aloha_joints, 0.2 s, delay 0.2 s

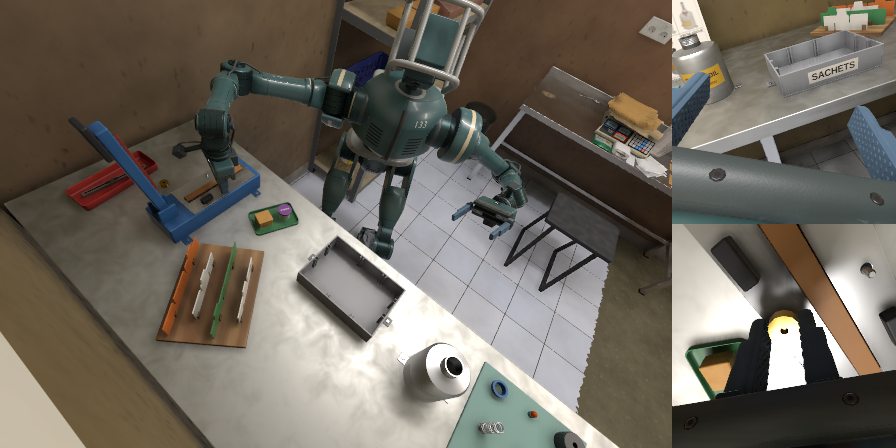R joints 110 68 -97 86 -83 103 66, 461 -437 890, 0 0 -100, -75 -67 0, 23. L joints -36 54 48 139 -67 34 -59, 382 272 946, 75 -66 -6, -62 -66 -42, 110. Torso joints 210. Base. Camera 982 -134 1585, -59 3 -81, -21 96 19
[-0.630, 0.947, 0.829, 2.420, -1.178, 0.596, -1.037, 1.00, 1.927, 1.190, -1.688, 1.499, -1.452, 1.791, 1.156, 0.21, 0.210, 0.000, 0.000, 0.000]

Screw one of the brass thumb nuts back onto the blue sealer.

[-0.630, 0.947, 0.831, 2.420, -1.177, 0.596, -1.037, 1.00, 1.956, 1.190, -1.725, 1.498, -1.432, 1.783, 2.065, 0.00, 0.209, 0.000, 0.000, 0.000]
